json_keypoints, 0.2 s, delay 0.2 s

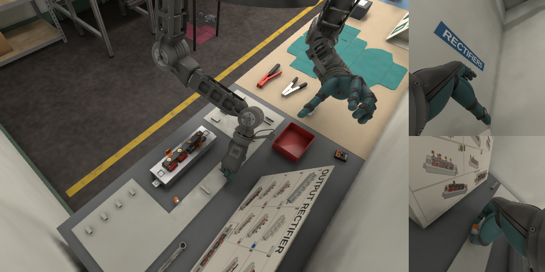R 391 -42 17, 0 -1 -100, 90 -44 1, 19, tips 15 23 124, 15 71 125, 6 43 74, -10 40 66. L 460 93 445, 77 -62 -15, -50 -44 -75, 96, tips 15 12 123, 21 -106 124, 4 -106 125, -13 -107 122. Base. Camera 800 -137 805, -58 -2 -81, -7 100 3
{"right": {"points": [391.0, -40.6, 136.6, 373.3, -33.5, 16.5, 408.6, -51.0, 16.7], "thumb": [14.7, 22.7, 123.9], "index": [15.3, 70.7, 125.2], "middle": [6.2, 43.4, 74.2], "ring": [-9.8, 39.9, 65.8]}, "left": {"points": [367.2, 166.5, 463.1, 431.1, 67.1, 401.5, 488.9, 118.3, 488.1], "thumb": [15.0, 12.0, 123.1], "index": [21.1, -105.7, 124.2], "middle": [4.0, -106.2, 125.3], "ring": [-12.6, -106.9, 121.5]}, "base": [0.0, 0.0, 0.000]}

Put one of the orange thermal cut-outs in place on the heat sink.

{"right": {"points": [390.6, -40.3, 136.8, 375.7, -34.4, 16.7, 405.6, -49.2, 16.9], "thumb": [15.7, 26.7, 123.9], "index": [15.3, 66.7, 125.2], "middle": [6.1, 43.5, 74.8], "ring": [-9.8, 39.9, 65.9]}, "left": {"points": [367.4, 166.5, 463.2, 431.3, 67.0, 401.7, 489.1, 118.3, 488.2]}, "base": [0.1, -0.1, 0.000]}
